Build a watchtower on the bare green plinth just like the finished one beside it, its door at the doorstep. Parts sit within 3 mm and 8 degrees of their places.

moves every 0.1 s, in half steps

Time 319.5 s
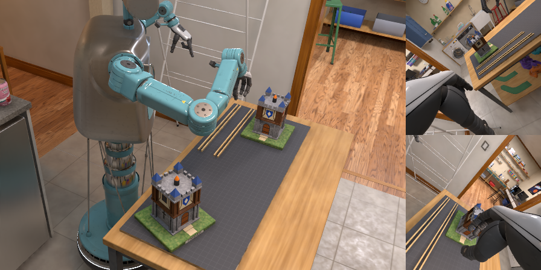C535 R552700600501600499563500578033t515523624i524571625m506571625e514678519 L492710716500600500405500531064t515508624i515400626m506457574e412703733

R481498480
R494500495
hold
hold
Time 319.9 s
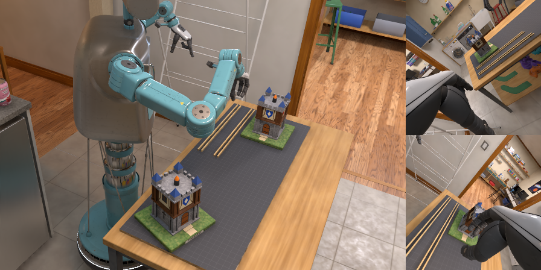C535 R550700599500600500563500578033t515523624i524571625m506571625e513678516 L492710716500600500405500531064t515508624i515400626m506457574e412703733

hold
hold
hold
hold
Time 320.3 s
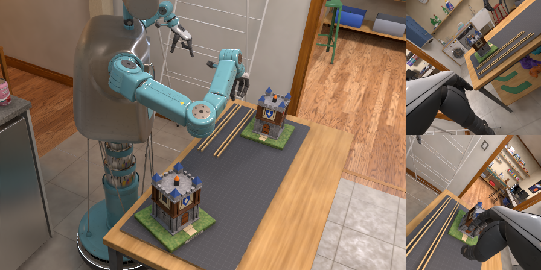C535 R550700599500600500563500578033t515523624i524571625m506571625e513678516 L492710716500600500405500531064t515508624i515400626m506457574e412703733

hold
hold
hold
hold
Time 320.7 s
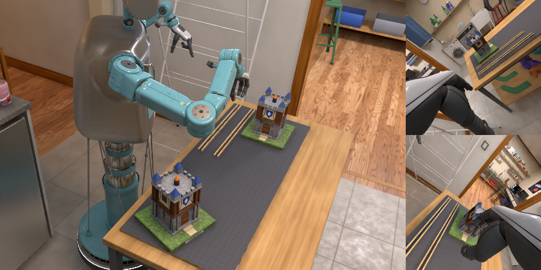C535 R550700599500600500563500578033t515523624i524571625m506571625e513678516 L492710716500600500405500531064t515508624i515400626m506457574e412703733

done
